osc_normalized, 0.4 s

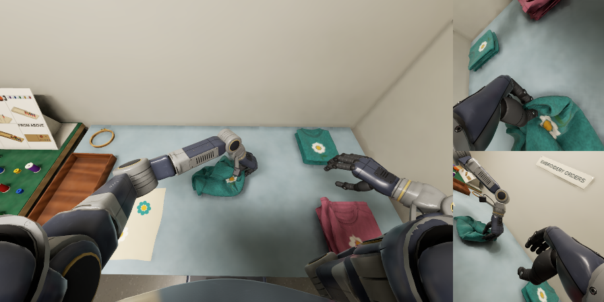R 340 -338 262, 38 33 -86, 67 55 50, 44, tips 15 17 124, 21 76 125, 4 76 125, -13 76 122, -28 78 109. L 452 -76 57, -2 22 -98, -8 97 22, 5, tips 17 -31 125, 22 -50 126, 7 -51 126, -12 -48 122, -28 -48 109. Base. Head 0 55. Camera 105 -1 734, 57 0 -82, 0 -100 0

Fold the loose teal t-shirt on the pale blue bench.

[0.000, -0.002, 0.000, 0.000, 0.000, 0.000, 0.08, 0.000, 0.000, 0.000, 0.000, 0.000, 0.000, 0.000, 0.000, 0.000, 0.000, 0.000, 0.000, 0.000, 0.000, 0.000, 0.002, -0.107, -0.086, 0.037, -0.005, 0.000, 1.00, 0.000, 0.000, 0.000, 0.000, 0.000, 0.000, 0.000, 0.000, 0.000, 0.000, 0.000, 0.000, 0.000, 0.000, 0.000, 0.000, 0.000, 0.000, 0.000, 0.000]
